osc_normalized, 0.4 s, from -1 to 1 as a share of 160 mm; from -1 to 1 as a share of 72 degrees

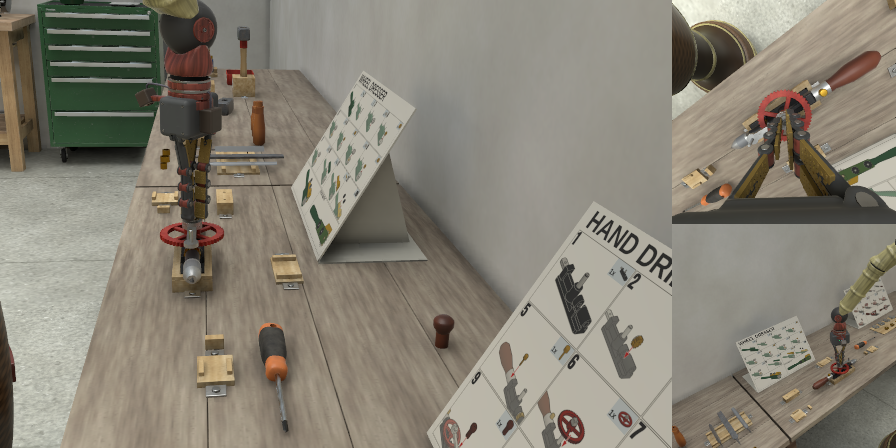R 497 132 884, -1 1 -100, 79 62 0, 6. Base. Camera 132 -909 1255, 49 80 -34, 86 -51 4

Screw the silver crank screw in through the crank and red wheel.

[0.001, 0.007, -0.001, -0.012, 0.010, -0.710, 1.00, 0.000, 0.000, 0.000]
